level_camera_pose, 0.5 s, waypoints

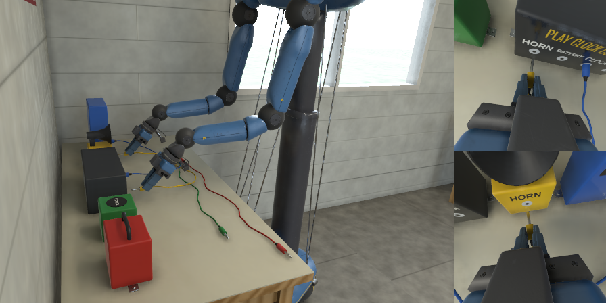R -414 543 1477, -59 77 -22, -41 -5 91, 14. L -263 545 1135, -61 77 -18, -41 -11 91, 15. Base. Camera 1405, 2 33 94, 100 -5 0
R396636619441577478459495591014 L434636534439577482459489591015 B500500500

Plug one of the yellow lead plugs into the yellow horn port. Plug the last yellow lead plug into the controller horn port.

R394636619441578477459496591000 L433636533439577483461489591000
